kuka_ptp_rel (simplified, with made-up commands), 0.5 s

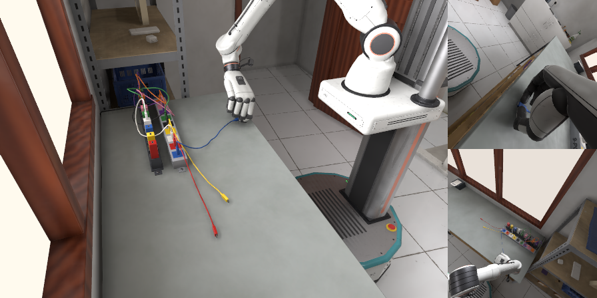R joints 34 41 104 -122 -73 34, 504 -161 0, 21 4 -98, -20 98 0, 0, tips 24 51 155, 26 81 156, 9 62 105, -14 57 94, -30 55 84. Torso joints 566. Base. Camera 882 820 651, -25 -76 -61, -95 31 0

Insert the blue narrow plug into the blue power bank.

PTP_REL {A1 0.05, A2 -1.20, A3 0.19, A4 -0.01, A5 -1.00, A6 1.01}
SET_thumb({thumb_x 0.1, thumb_y 2.3, thumb_z -0.2})
SET_index({index_x 0.1, index_y -1.3, index_z -0.1})
SET_middle({middle_x 0.1, middle_y -0.7, middle_z -7.3})
SET_ring({ring_x 0.2, ring_y -0.3, ring_z -6.6})
SET_little({little_x 1.0, little_y 0.9, little_z -6.9})
